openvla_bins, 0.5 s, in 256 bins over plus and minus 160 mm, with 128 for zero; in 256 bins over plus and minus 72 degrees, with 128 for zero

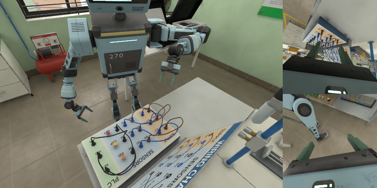R -508 214 1255, 66 59 47, -15 71 -69, 110. L 150 -66 793, -29 96 3, 92 29 -26, 60. Base. Camera 1512, 3 -73 -69

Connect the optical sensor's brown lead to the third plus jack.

done
